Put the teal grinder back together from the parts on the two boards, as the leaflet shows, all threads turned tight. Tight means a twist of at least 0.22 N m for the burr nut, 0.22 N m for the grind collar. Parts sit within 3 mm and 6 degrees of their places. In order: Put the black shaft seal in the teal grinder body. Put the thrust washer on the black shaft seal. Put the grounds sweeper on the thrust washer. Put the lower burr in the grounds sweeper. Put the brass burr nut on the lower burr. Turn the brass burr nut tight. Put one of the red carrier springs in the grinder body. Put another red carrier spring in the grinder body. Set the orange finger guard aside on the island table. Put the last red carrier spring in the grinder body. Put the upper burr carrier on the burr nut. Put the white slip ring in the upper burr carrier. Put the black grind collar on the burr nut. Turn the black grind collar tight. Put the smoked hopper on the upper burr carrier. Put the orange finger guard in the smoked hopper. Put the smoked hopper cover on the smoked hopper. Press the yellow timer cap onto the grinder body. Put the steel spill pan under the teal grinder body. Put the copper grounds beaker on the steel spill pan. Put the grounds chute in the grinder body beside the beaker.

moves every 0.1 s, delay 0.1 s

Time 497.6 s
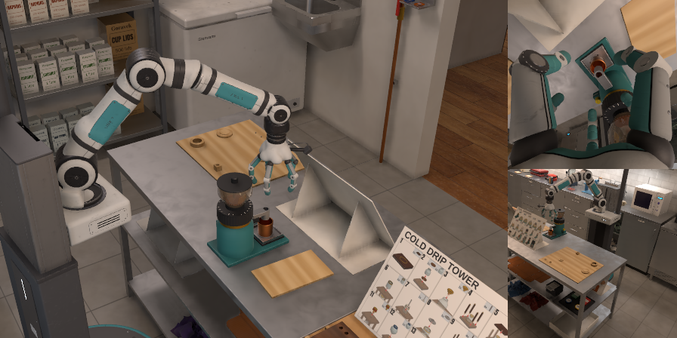C533 R521787676500600500417499445108t500438646i559481646m536550646r463550646l441481646e430685656

R501493501
hold
hold
hold
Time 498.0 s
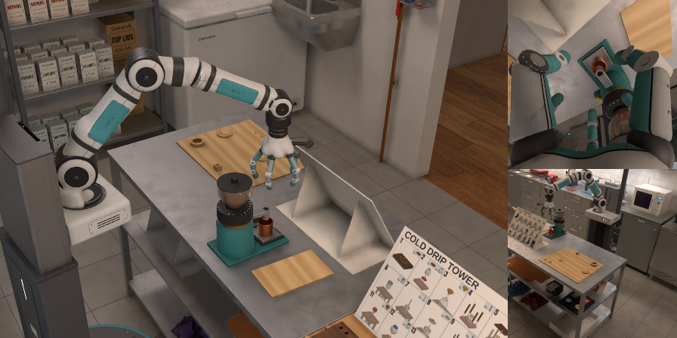C533 R522784677500600500417500445109t500437646i559481646m537551646r463551646l441481646e429685656

hold
hold
hold
hold
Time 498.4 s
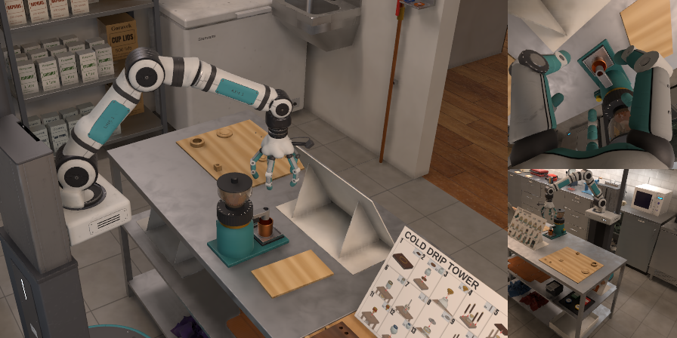C533 R522784677500600500417500445109t500437646i559481646m537551646r463551646l441481646e429685656

hold
hold
hold
hold
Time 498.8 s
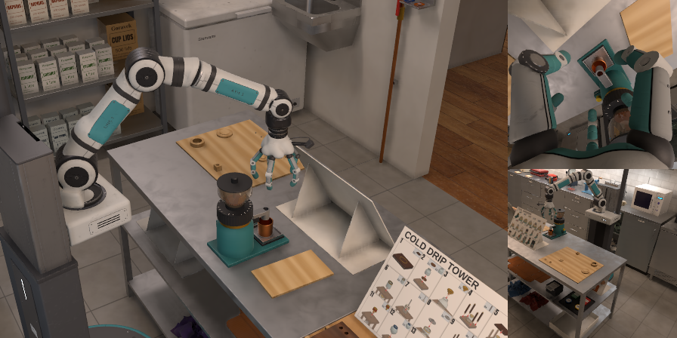C533 R522784677500600500417500445109t500437646i559481646m537551646r463551646l441481646e429685656

done
